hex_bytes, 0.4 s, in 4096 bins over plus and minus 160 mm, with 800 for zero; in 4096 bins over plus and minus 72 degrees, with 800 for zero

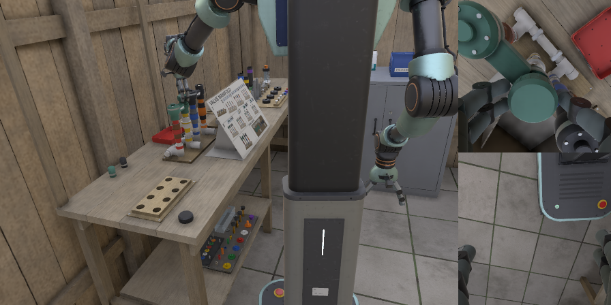R 474 702 966, 0 100 0, -99 0 11, 126, tips 0 -75 146, 12 74 147, -12 74 147. L -243 406 1451, 0 100 -1, -37 1 93, 51, tips 0 34 145, 12 -34 146, -12 -33 146. Base. Camera 1451, -3 43 90, 100 8 0

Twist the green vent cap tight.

80080080080080080000080080080080080080080080080080A8027EE7FC7F37E38FE80080780D80080E800800800800800800800
